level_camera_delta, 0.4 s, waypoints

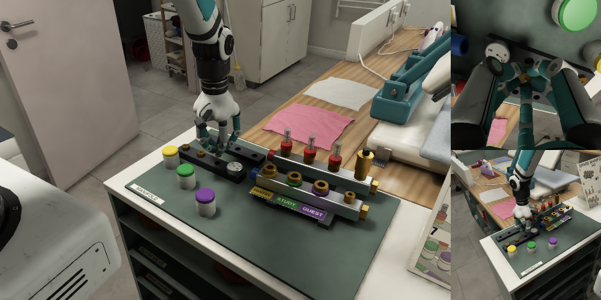R -32 452 684, 0 100 0, -32 0 95, 14, tips 0 -16 146, 14 -5 145, 9 12 145, -8 13 145, -15 -4 146. Base. Camera 538, -2 56 83, 100 3 0

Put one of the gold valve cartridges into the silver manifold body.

R561459461500497500486t500523485i472509478m483477479r517475478l533506475 B500500500
